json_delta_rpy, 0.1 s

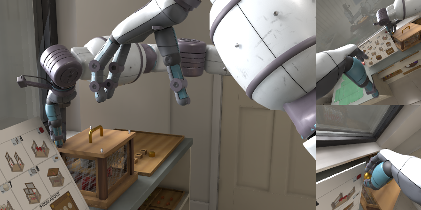R 838 226 190, -2 3 -100, 52 -86 -4, 28, tips 20 33 153, 34 81 155, 9 82 154. L 459 547 410, 0 1 -100, -100 2 0, 119, tips 21 14 152, 30 -130 154, 6 -130 154. Base. Camera 230 1171 543, 30 -93 -23, -95 -31 0

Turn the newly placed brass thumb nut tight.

{"right": {"position": {"x": 0.0, "y": -0.4, "z": 1.0}, "rotation": {"roll": 0.0, "pitch": 0.0, "yaw": 5.4}}}
